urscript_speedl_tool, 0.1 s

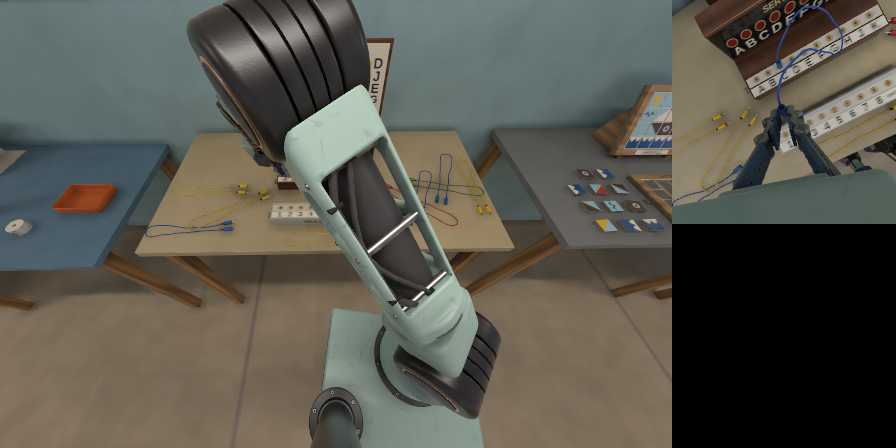R -166 511 536, 8 93 34, 98 -1 -22, 13. Base. Camera 688, 0 84 55, 100 0 0

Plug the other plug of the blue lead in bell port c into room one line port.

speedl(in_tool([-0.114, -0.055, -0.029, 0.22, 1.01, -0.39]), a=5)
rq_move(255)
set_base([0.000, 0.000, 0.00])
